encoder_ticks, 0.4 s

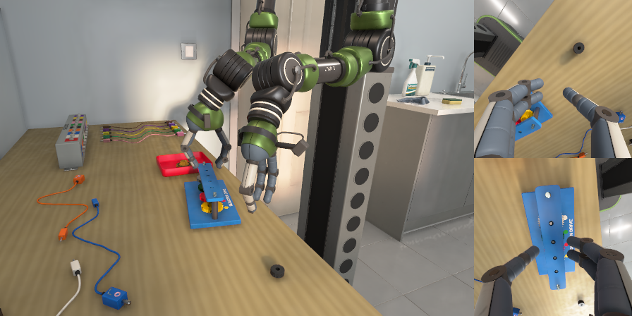R joints -51 12 73 -36 -70 -109, 426 120 108, -3 -1 -100, -98 20 3, 42, tips 0 -30 145, 12 30 147, -12 29 146. L joints 18 -15 103 -17 -51 -153, 402 354 110, 0 0 -100, 78 63 0, 30, tips 0 24 146, 12 -23 147, -12 -23 147. Torso joints 835. Base. Camera 649 807 374, -38 -86 -33, -92 40 2
1462,2187,2880,1637,1247,803,42,0,-30,145,12,30,147,-12,29,146,2255,1878,3217,1854,1467,310,30,0,24,146,12,-23,147,-12,-23,147,835,0,0,2048

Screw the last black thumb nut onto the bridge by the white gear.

1565,2031,3076,1662,1243,736,44,0,-31,145,12,29,146,-12,29,146,2318,1909,3191,1875,1455,286,29,0,24,146,12,-23,147,-12,-23,147,835,0,0,2048
